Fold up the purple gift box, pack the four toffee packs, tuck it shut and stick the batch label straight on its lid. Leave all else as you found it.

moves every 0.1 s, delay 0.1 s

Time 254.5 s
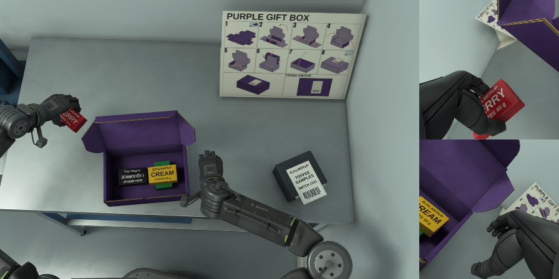C570 R505796332498599513489487599059t513503604i518575605m503575605r490576602l477577591e572743258 L400794374511598513433517428045t513493605i517435605m503435605r490436602l477435592e342756287

R571491501
R570490501
R567491501501499499500
R549493500
hold
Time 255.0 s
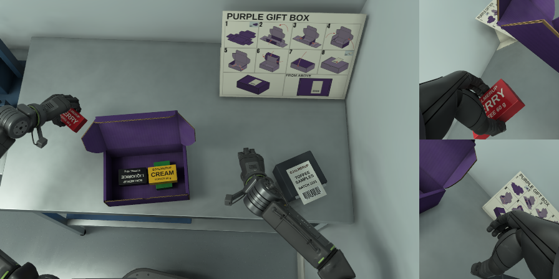C570 R532793333498599514488486598059t513503604i518575605m503575605r490576602l477577591e581749242 L400794373511598513433517428045t513493605i517435605m503435605r490436602l477435592e342756287

R512498499
hold
hold
hold
R500499499 B499500501
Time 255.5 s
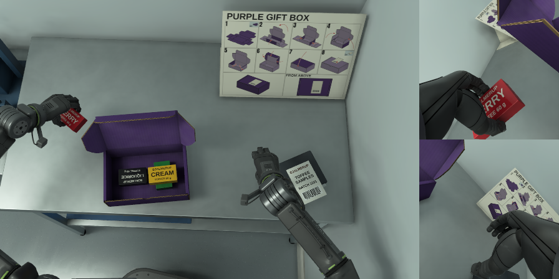C570 R537792333499599514487486598059t513503604i518575605m503575605r490576602l477577591e582750240 L400794374511598513433517428045t513493605i517435605m503435605r490436602l477435592e342756287

B495497510
B488491526
B481485543
B475481555
B471478563
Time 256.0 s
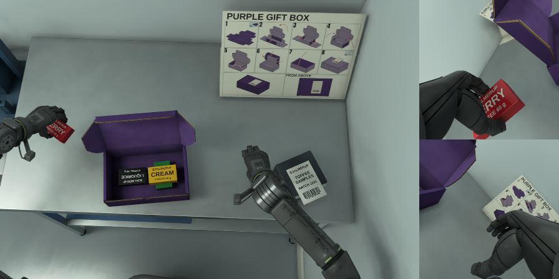C570 R527792333497599514476486596059t513503604i518575605m503575605r490576602l477577591e582750246 L386794358510598515442517421045t513493605i517435605m503435605r490436602l477435592e339756265

B471478565
B473480560
B478483549
B485488533
B493495515
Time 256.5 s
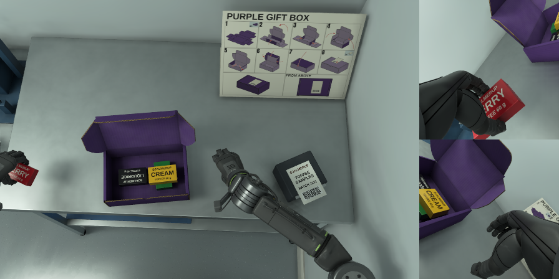C570 R510792331495599513458486590059t513503604i518575605m503575605r490576602l477577591e581750257 L368793328507598516458518411045t513493605i517435605m503435605r490436602l477435592e339756228

hold
hold
hold
hold
hold
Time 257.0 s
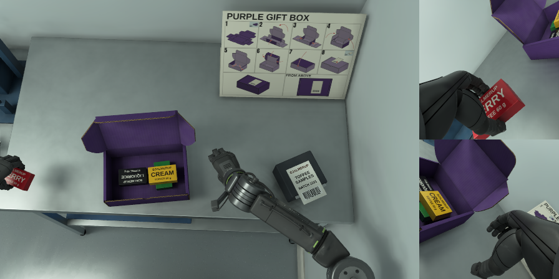C570 R509792331495599513458486589059t513503604i518575605m503575605r490576602l477577591e581750257 L367794327507598516459517411045t513493605i517435605m503435605r490436602l477435592e339756227

Lt501477497i500513498m500506499l500501500
hold
hold
hold
hold
L523497498499495501500
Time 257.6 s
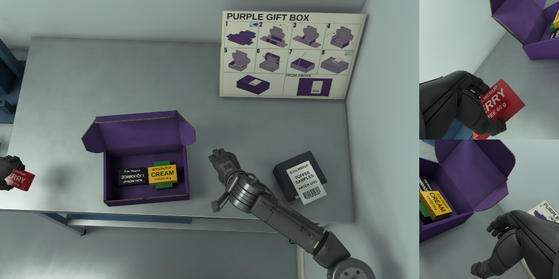C570 R510792331495599513458486589059t513503604i518575605m503575605r490576602l477577591e581750257 L367794327507598516459517411045t513493605i517435606m503435605r490436602l477436592e339756227

L545496497497490502500
L563494496496485503500
L571494496495483504500
L573493496495483504500e522470537
L573493496495483503500e528467542
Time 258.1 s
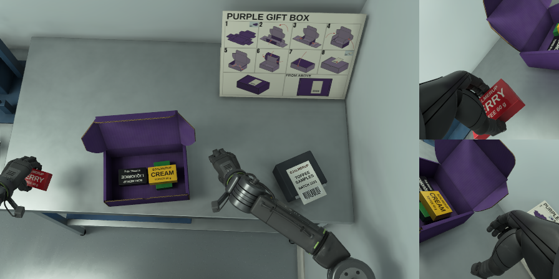C570 R510792331495599513458486589059t513503604i518575605m503575605r490576602l477577591e581750257 L385792326501599512472511405045t513493605i517435606m503435605r490436602l477436592e343749235

L572494495495482503500e535465545
L572494496496482503500e543466548
L573496498496483502500e549470550
L572499502496485501500e556475551
L570504509496487499500e559483550
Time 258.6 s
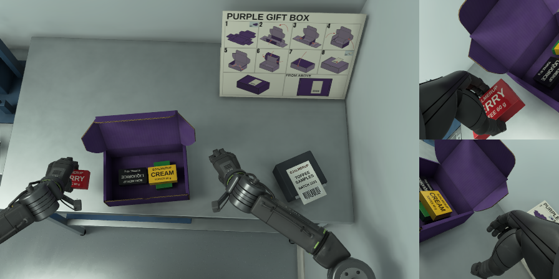C570 R510792331495599513458486589059t513503604i518575605m503575605r490576602l477577591e581750257 L413790326495600505495504400045t513493605i517435606m503435605r490436602l477436592e359736253

L568509516497489497500e560492547
L566513522498492495500e559501544
L561515524499494494500
L544511518
L525507510
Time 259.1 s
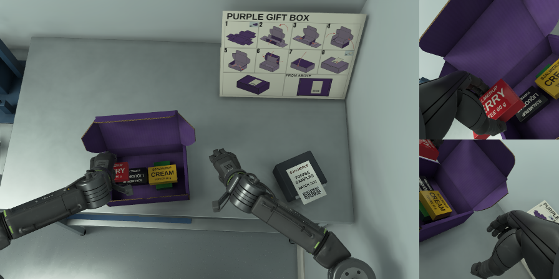C570 R510792331494599513458486589059t513503604i518575605m503575605r490576602l477577591e581750257 L439795333498600500508500400045t513493605i517435606m503435605r490436602l477436592e380735270

hold
hold
hold
hold
L499499499500499500500
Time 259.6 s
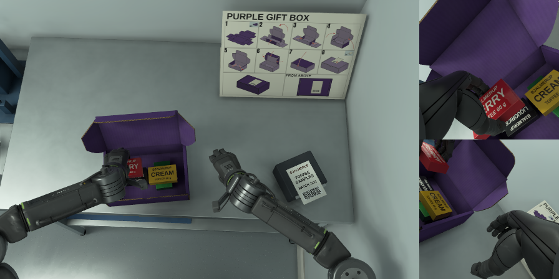C570 R510792331494599513458486589059t513503604i518575605m503575605r490576602l477577591e581750257 L444796335500600500509500400045t513493605i517435606m503435605r490436602l477436592e382736271

hold
L499506499
L499519500
L499531500
L499539500e503519509
L499540500e504519509
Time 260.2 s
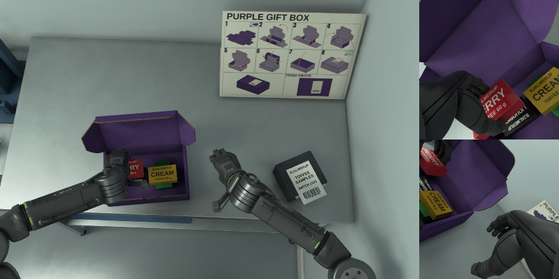C570 R510792331494599513458486589059t513503604i518575605m503575605r490576602l477577591e581750257 L444802335500600500510500400045t513493605i517435606m503435605r490436602l477436592e383740273

L499538499e504518508
L499533499e504516507
L499526499
L499518499
hold
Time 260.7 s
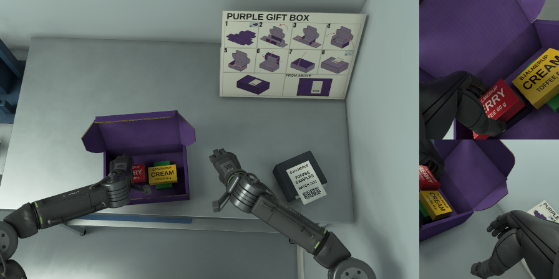C570 R510792331494599513458486589059t513503604i518575605m503575605r490576602l477577591e581750257 L444816336500600500510500400045t513493605i517435606m503435605r490436602l477436592e384745275

Lm501506498r499503500l500501500
hold
L500500498
hold
hold
Lt500488499i500507499m500503499r500502500
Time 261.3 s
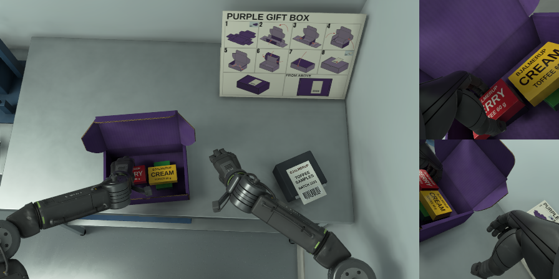C570 R510792331494599513458486589059t513503604i518575605m503575605r490576602l477577591e581750257 L444817335500600500510500400045t513493605i517435606m504435605r489436603l477436592e384746276

L499499499t499500500i500501500m500501500r501500500
Lt500501500i500499500m500499500r500499500l500499500
Lt500501500i500498500m500498500r500498500l500498500
Lt500501500i500497500m500497500r499497500l500497500
Lt500502500i500497500m500497500r500497500l500496500
Lt500505500i500491500m500492500r500490500l500491500
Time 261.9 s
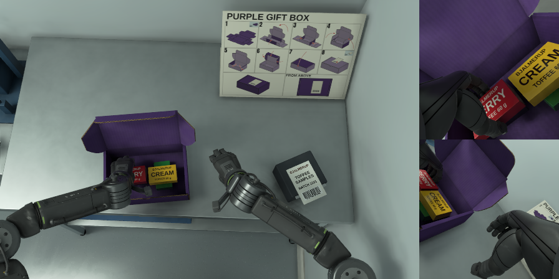C570 R510792331494599513458486589059t513503604i518575605m503575605r490576602l477577591e581750257 L444817335500600500510500400051t513496605i517432606m504432605r489433603l477433592e384746275

Lt500503500
Lt499500500i500495500
Lt500498500r501498499l500498499
Ll500498499
hold
